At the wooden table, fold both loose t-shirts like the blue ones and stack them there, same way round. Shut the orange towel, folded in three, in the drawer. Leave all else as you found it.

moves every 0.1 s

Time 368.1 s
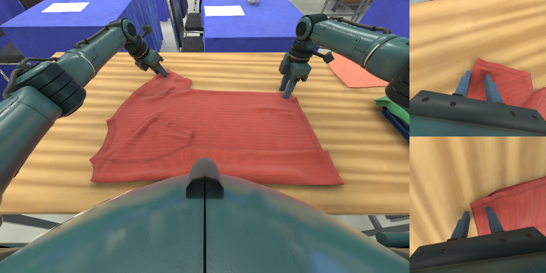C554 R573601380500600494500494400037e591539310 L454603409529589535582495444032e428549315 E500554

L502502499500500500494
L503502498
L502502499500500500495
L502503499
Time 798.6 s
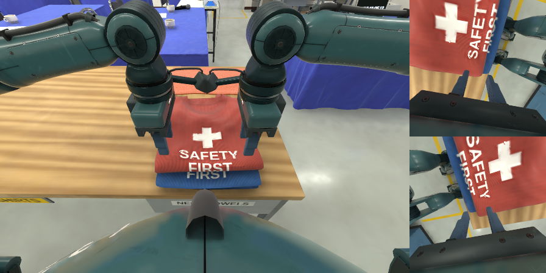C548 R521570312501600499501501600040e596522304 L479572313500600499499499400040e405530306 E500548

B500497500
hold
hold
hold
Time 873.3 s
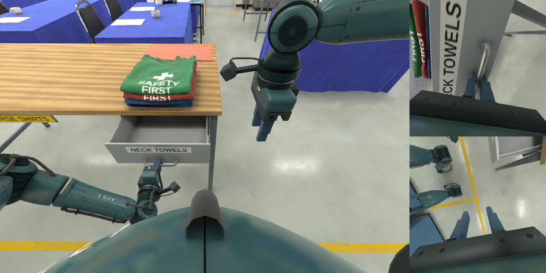C548 R530570322500600500500500600040e600504295 L456636342500524597500597476010e399573291 E500548

L501500483
L501500491
hold
hold
L501500497
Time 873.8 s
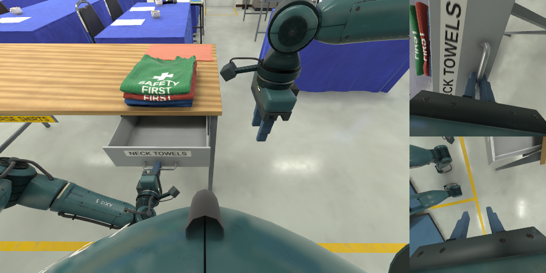C548 R530570322500600500500500600040e600504295 L456636339500524597500597476010e398574290 E500548

L501500495
L501500493e499505495
L501500492e498507493
L501500492e498506493
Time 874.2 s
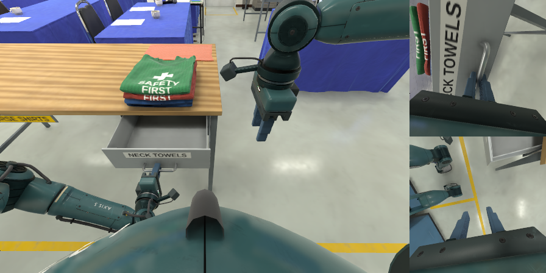C548 R530570322500600500500500600040e600504295 L456636337500524597500597476010e398575288 E500548

L501500493e499505494
L501500493
L501500492
L501500492
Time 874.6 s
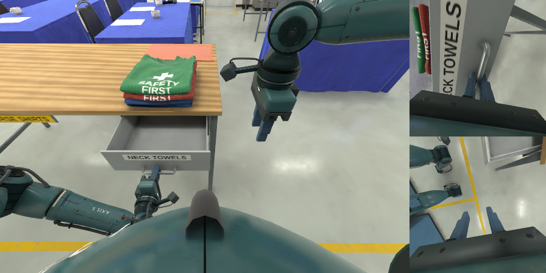C548 R530570322500600500500500600040e600504295 L456637334500524597500597476010e397577287 E500548

L502500492
L502500492
L502500492
L502500492
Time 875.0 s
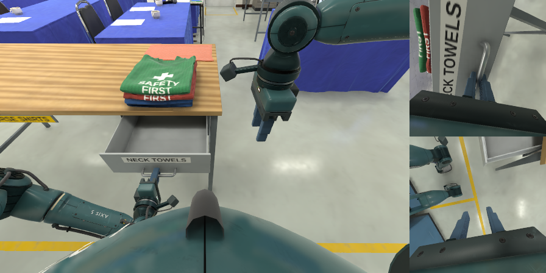C548 R530570322500600500500500600040e600504295 L456636332500524597500597476010e396577286 E500548

L502500492
L502501492
L502501492
L502501492e499506494
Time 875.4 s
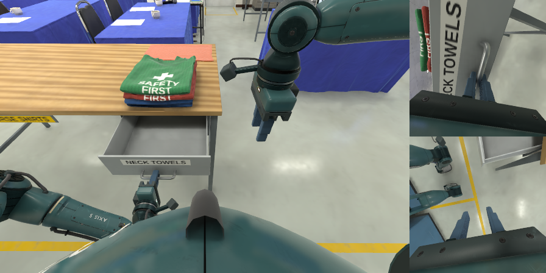C548 R530570322500600500500500600040e600504295 L456636329500523597500597477010e396578285 E500548

L502501492500500500500e498507492
L502501492e498506492
L502501492
L502501492
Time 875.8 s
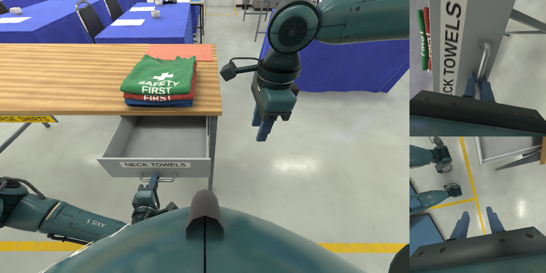C548 R530570322500600500500500600040e600504295 L456636327499523597500597477010e395580282 E500548

L502501492
L502501492
L502501491
L502501491
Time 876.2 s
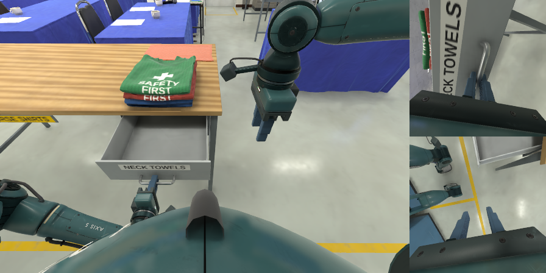C548 R530570322500600500500500600040e600504295 L456636324499523597500597477010e395581281 E500548

L502501492
L502501492
L502501492e499505494
L502501492e498506492
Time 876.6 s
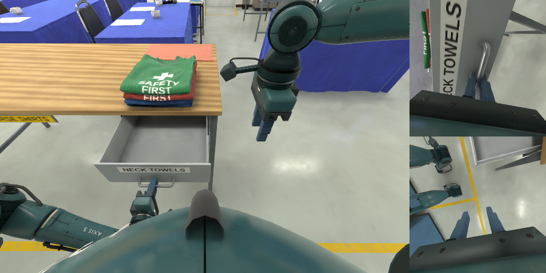C548 R530570322500600500500500600040e600504295 L456636322499523597500597477010e394582280 E500548

L502501492e499505492
L502501492e500504494
L502501492
L502501492
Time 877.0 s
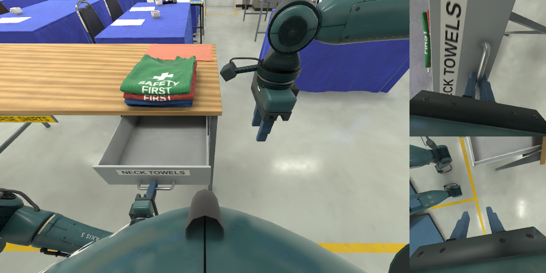C548 R530570322500600500500500600040e600504295 L456636319499523597501597477010e393583277 E500548

L502501493
L502502495
hold
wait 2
B498500500
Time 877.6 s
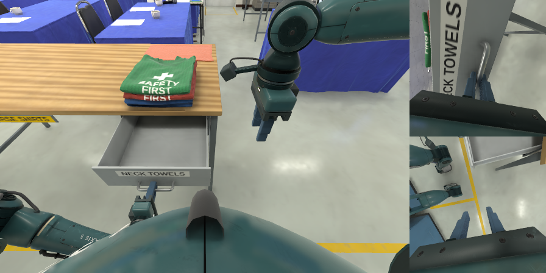C548 R530570322500600500500500600040e600504295 L456636318499523597501597477010e393583277 E500548

B495500500
B492500500
B489500500
B487500500
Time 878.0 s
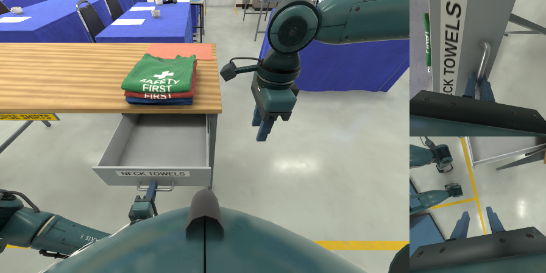C548 R530570322500600500500500600040e600504295 L456636318499523597501597477010e393583277 E500548

B486500500
B486500500
B487500500
B488500500
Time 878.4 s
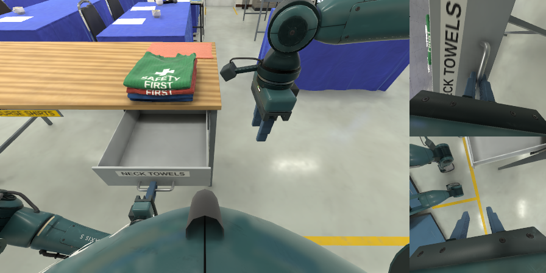C548 R530570322500600500500500600040e600504295 L456636318499523597501597477010e393583277 E500548

B489500500
B492500500
B495500500
hold
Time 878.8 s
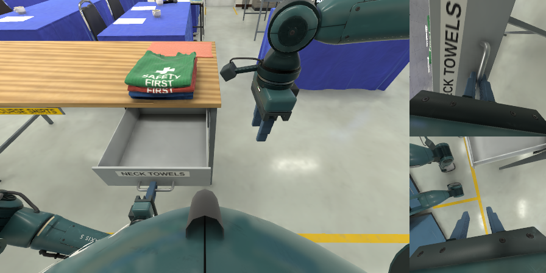C548 R530570322500600500500500600040e600504295 L456636318499523597501597477010e393583277 E500548

hold
hold
L500500500500500500500
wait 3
L500500500500500500510
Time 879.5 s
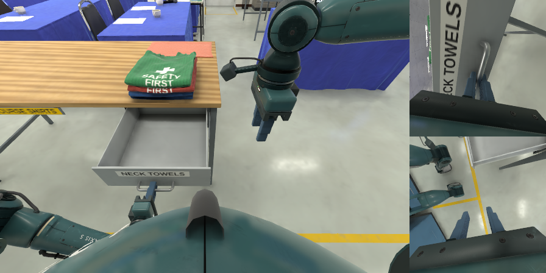C548 R530570322500600500500500600040e600504295 L456636318499523597501597477010e393583277 E500548

L500500500500500500509
hold
hold
L500501499500500500519
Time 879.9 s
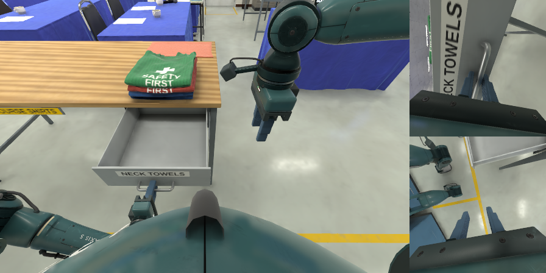C548 R530570322500600500500500600040e600504295 L456636318499523597501597477019e393583277 E500548

hold
hold
hold
hold
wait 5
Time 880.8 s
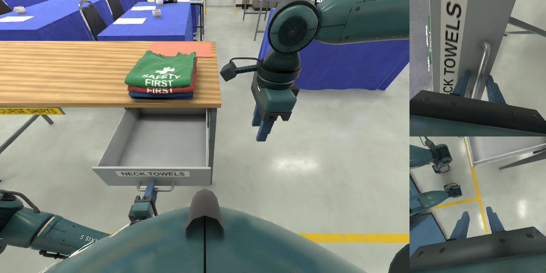C548 R530570322500600500500500600040e600504295 L456636318499523597501597477038e393583277 E500548

B497500500
B486500500
B470500500
B458500500
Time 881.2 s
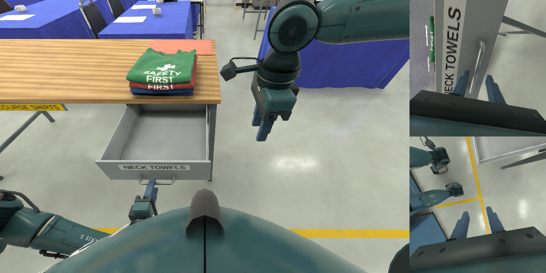C548 R530570322500600500500500600040e600504297 L456636318499523597501597477038e393583279 E500548

L500499499 B454500500
B460500500
B474500500
B490500500
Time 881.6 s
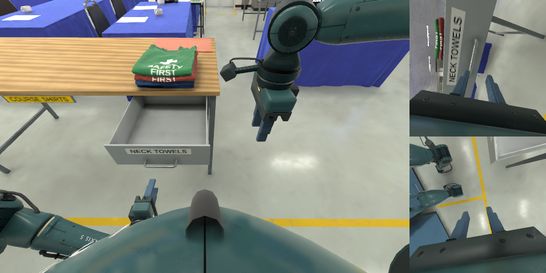C548 R530570322500600500500500600040e600504296 L456636319499522597501597478038e393583278 E500548

hold
hold
hold
hold
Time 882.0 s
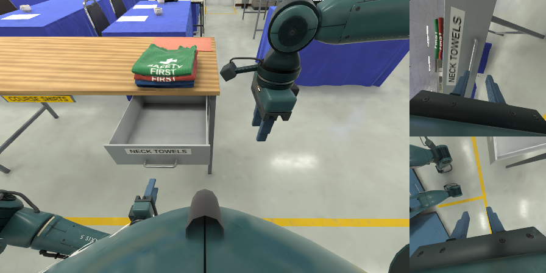C548 R530570322500600500500500600040e600504295 L456636318499523597501597477038e393583277 E500548

hold
L500497504493500500500
L500493508486500500500
L501490510483501500500
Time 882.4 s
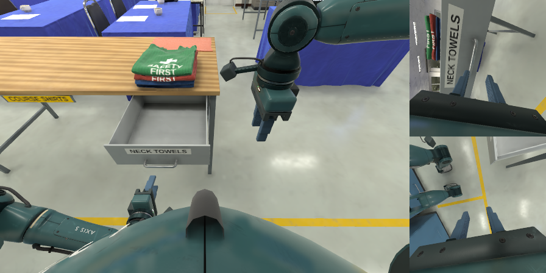C548 R530570322500600500500500600040e600504295 L456634321499536593500593464038e391580277 E500548

L502488509483501500500
L502486508483500500500
L502485508483500500500e492477510
L503483509483500500500e494476512
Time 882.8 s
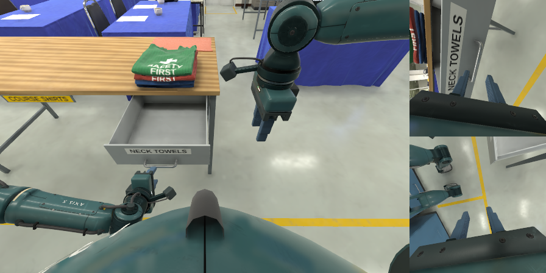C548 R530570322500600500500500600040e600504295 L456629324499556583500583444038e387570281 E500548

L504481509483500499500e496476512
L504479507483500499500
L505477506483501500500
L506476504483501500500
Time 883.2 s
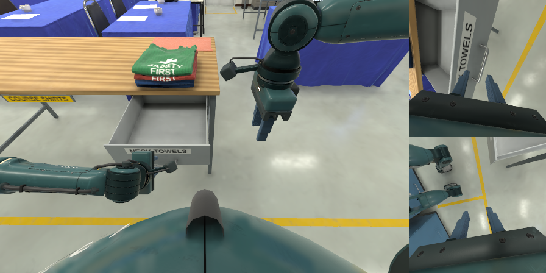C548 R530570322500600500500500600040e600504295 L458618328500577564500564423038e385560286 E500548

L507475502483500500500
L507474500483500500500
L508472499483500500500
L508470498484500500500
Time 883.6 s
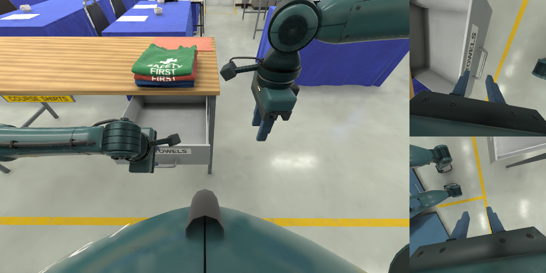C548 R530570322500600500500500600040e600504295 L462606329500590543500543410038e387551291 E500548

L508469498484500500500e508478513
L508469498484500500500e510479513
L509468497484500500500e511480513
L508468496486500500500e510483511
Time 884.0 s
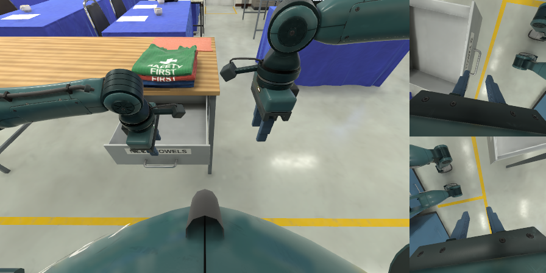C548 R530570322500600500500500600040e600504295 L465592328500598521500521402038e392542297 E500548

L506468494489500500500
L505469492490500500500
L505469490491500500500
L505469488491500500500
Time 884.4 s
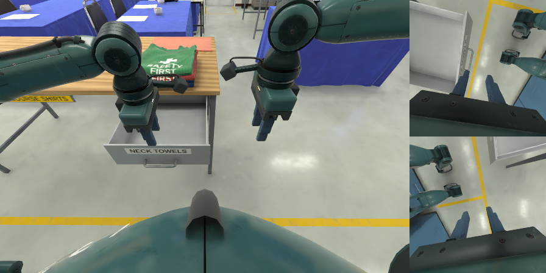C548 R530570322500600500500500600040e600504295 L467579325500600508500508400038e395535300 E500548

L504470487491500500500
L502482491
L501495497
L500500500
hold
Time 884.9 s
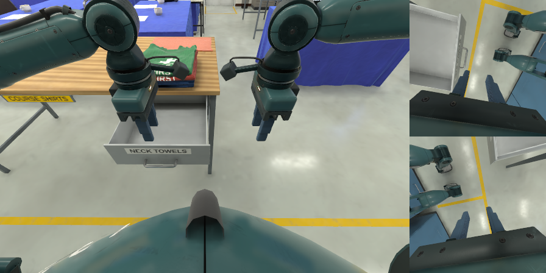C548 R530570322500600500500500600040e600504295 L468571321500600500501500400038e397532302 E500548

hold
hold
hold
L500501501
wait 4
B502498501
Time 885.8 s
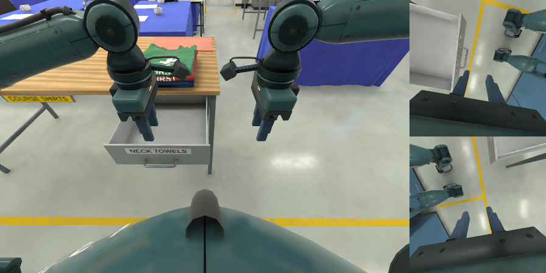C548 R530570322500600500500500600040e600504295 L468571322500600500501500400038e397532302 E500548

B503495502
B504492502
B504490503
B505488504
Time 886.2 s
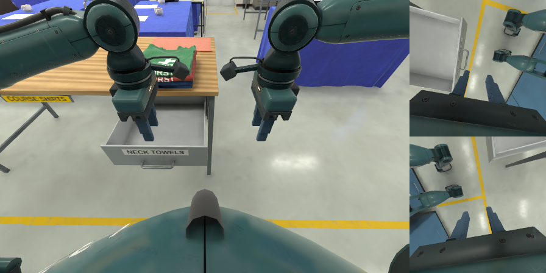C548 R530570322500600500500500600040e599504294 L468571322500600500501500400038e397532302 E500548

B507486505
B508484506
B509481507
B510479507
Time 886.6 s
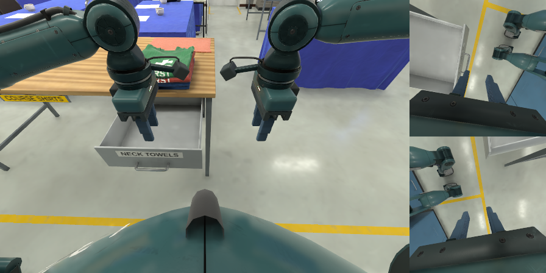C548 R530570322500600500500500600040e599504294 L468571322500600500501500400038e396532301 E500548

B511477508
B512475509
B513474510
B514472510
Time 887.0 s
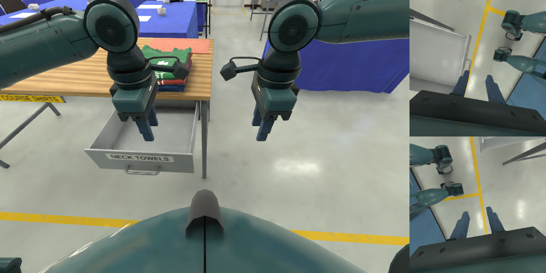C548 R530570322500600500500500600040e598504294 L468571322500600500501500400038e396532301 E500548

B515470510
B515468511
B516467512
B517466512
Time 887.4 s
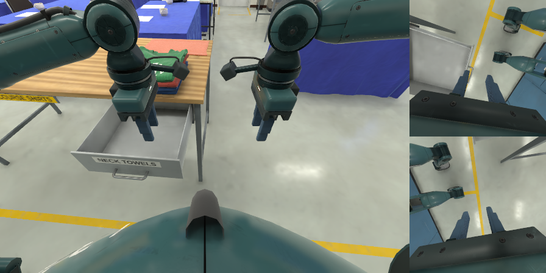C548 R530570322500600500500500600040e598504293 L468571322500600500501500400038e396532301 E500548

B518465512
B518463513
B518462514
B518462514
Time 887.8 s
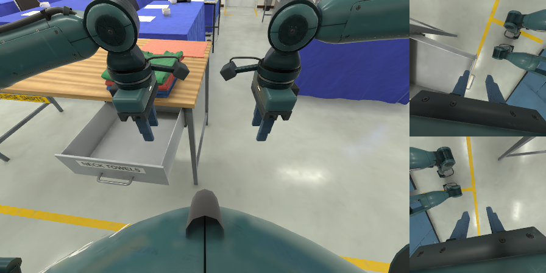C548 R530570322500600500500500600040e599504295 L468571322500600500501500400038e397532302 E500548

B519462513
B519461513
B519461514
B519460514
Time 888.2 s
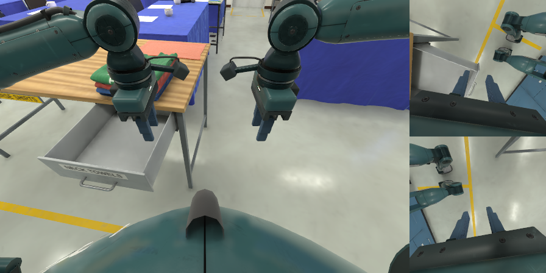C548 R530570322500600500500500600040e598504293 L468571322500600500501500400038e395532301 E500548

B520460514
B520461514
B519461514
B519462514
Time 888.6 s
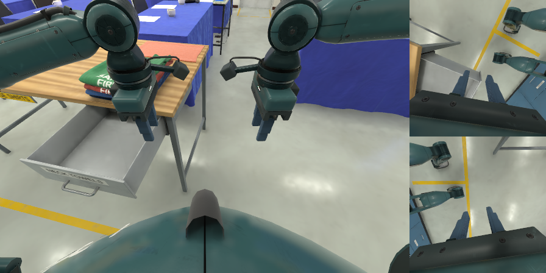C548 R530570322500600500500500600040e598504293 L468571322500600500501500400038e396532301 E500548

B518462513
B518463513
B518464513
B518465513
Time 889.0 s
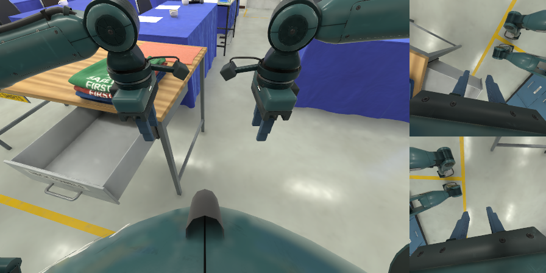C548 R530570322500600500500500600040e598504293 L468571322500600500501500400038e396532301 E500548

B517466512
B516467511
B515468511
B514470511
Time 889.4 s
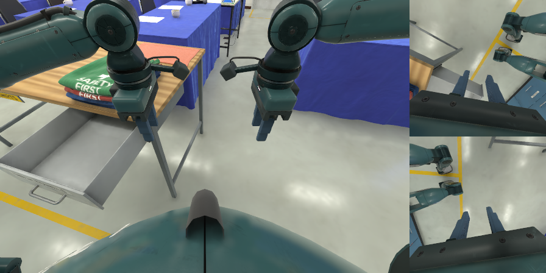C548 R530570322500600500500500600040e598504293 L468571322500600500501500400038e396532301 E500548

B513472510
B513474509
B512475508
B511477508
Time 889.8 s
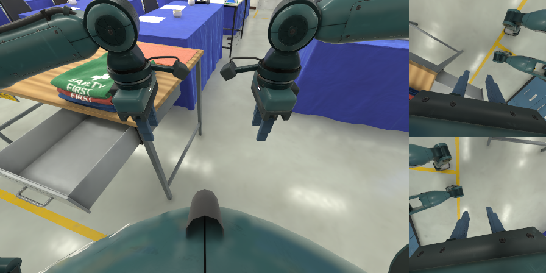C548 R530570322500600500500500600040e598504294 L468571322500600500501500400038e396532301 E500548

B510480507
B509482507
L499500500 B508484506
B507486505
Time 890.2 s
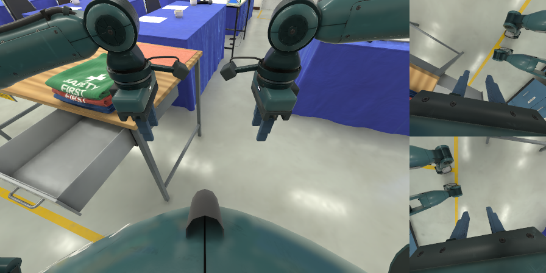C548 R530570322500600500500500600040e599504294 L468571322500600500501500400038e396532301 E500548

B505488504
B504491503
B503493502
B502495502
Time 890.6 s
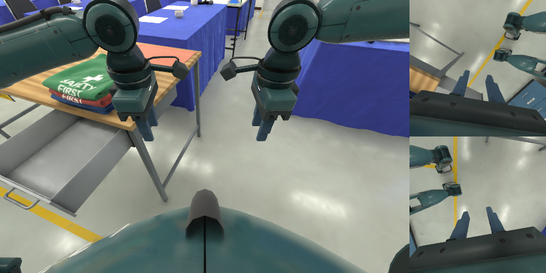C548 R530570322500600500500500600040e599504294 L468571322500600500501500400038e397532301 E500548

hold
B501499501
B502498501
B504496503
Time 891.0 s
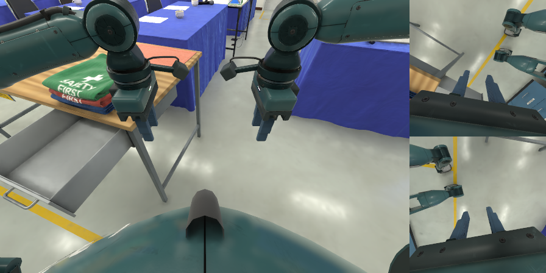C548 R530570322500600500500500600040e600504295 L468571322500600500501500400038e397532302 E500548

B505494505
B506493507
B508491508
B510489509
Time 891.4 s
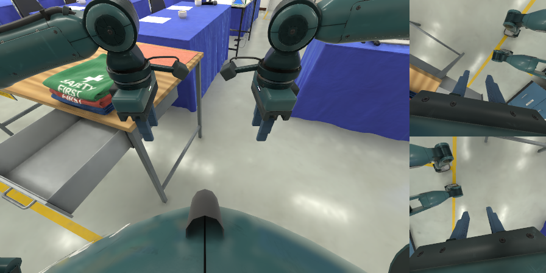C548 R530570322500600500500500600040e600504295 L468571322500600500501500400038e397532302 E500548

B511487511
B513486512
B514484514
B515482515
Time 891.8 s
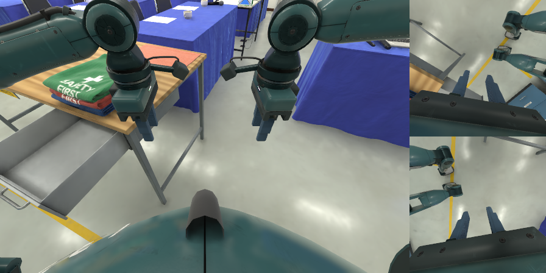C548 R530570322500600500500500600040e600504295 L468571322500600500501500400038e397532302 E500548

B517481516
B519480517
B520478519
B521476521
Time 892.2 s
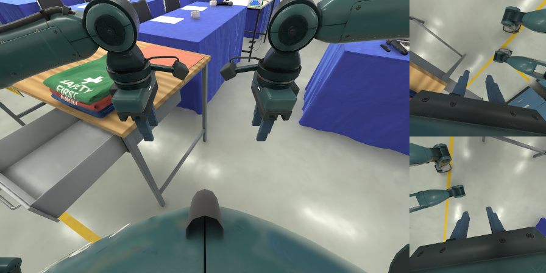C548 R530570322500600500500500600040e599504293 L468571322500600500501500400038e396532301 E500548

B522475522
B523474523
B524473523
B526471525
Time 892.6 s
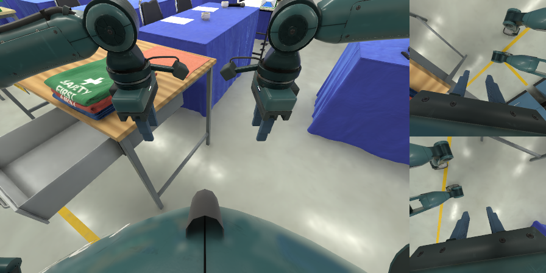C548 R530570322500600500500500600040e600504295 L468571322500600500501500400038e397532302 E500548

B527470526
B528469527
B529468528
B530467529
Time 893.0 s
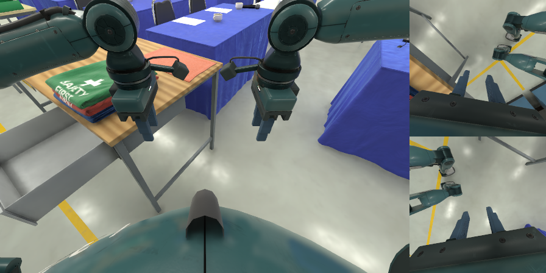C548 R530570322500600500500500600040e598504292 L468571322500600500501500400038e396532301 E500548

B531466529
B531465530
B532465531
B533464532
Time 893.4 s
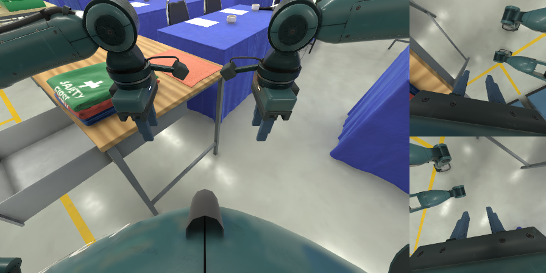C548 R530570322500600500500500600040e598504292 L468571322500600500501500400038e396532301 E500548

B534463532
B534463532
B535462533
B535462534
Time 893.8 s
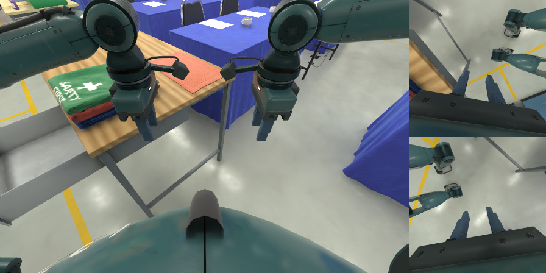C548 R530570322500600500500500600040e598504292 L468571322500600500501500400038e396532301 E500548

B535461534
B535461534
B536461534
B536461534
